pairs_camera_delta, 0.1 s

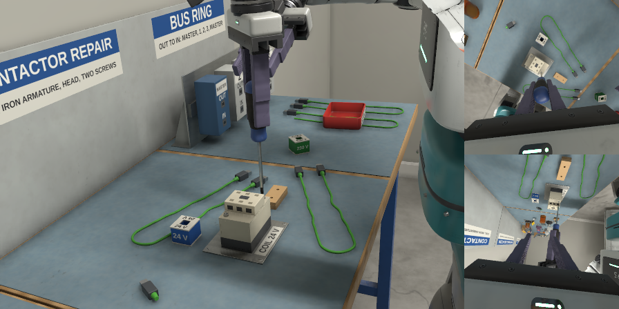R 41 -162 916, -37 74 -57, 89 11 -43, 55. L 42 -63 797, 7 92 40, -27 -36 89, 29. Base. Camera 478, -7 -91 -40

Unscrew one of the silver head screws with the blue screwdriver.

R: position x=+0 y=+0 z=+0 | L: position x=+0 y=+0 z=+0 rotation rx=+2.1 ry=+26.1 rz=+11.3 grip=-29
